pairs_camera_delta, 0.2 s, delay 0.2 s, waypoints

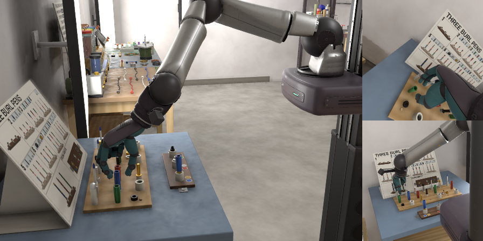R -154 126 941, -3 94 33, -99 2 -14, 28, tips 14 25 124, 24 68 126, 6 68 126, -10 40 66, -21 39 60. Base. Camera 514, -1 -95 -32

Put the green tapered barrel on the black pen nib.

position x=-6 y=+47 z=+12 rotation rx=+0.0 ry=-0.1 rz=+0.4 thumb thumb_x=+0 thumb_y=+0 thumb_z=+0 index index_x=+0 index_y=+1 index_z=+0 middle middle_x=+0 middle_y=+0 middle_z=+0 ring ring_x=+0 ring_y=+1 ring_z=-1 little little_x=+0 little_y=+0 little_z=+0 | base forward=+0 left=+0 turn_left=+0.0
